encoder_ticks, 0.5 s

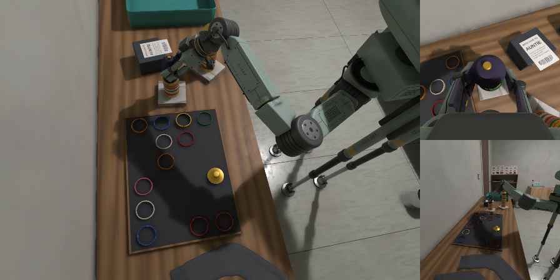R joints -34 104 76 101 107 76 130, 837 -201 162, 63 -19 -75, -34 -94 -5, 59. Torso joints 559. Base. Camera 881 383 841, -17 -39 -91, -98 20 9
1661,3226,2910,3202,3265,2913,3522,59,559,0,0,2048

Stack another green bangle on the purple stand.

1658,3210,2936,3218,3287,2899,3507,74,559,0,0,2048
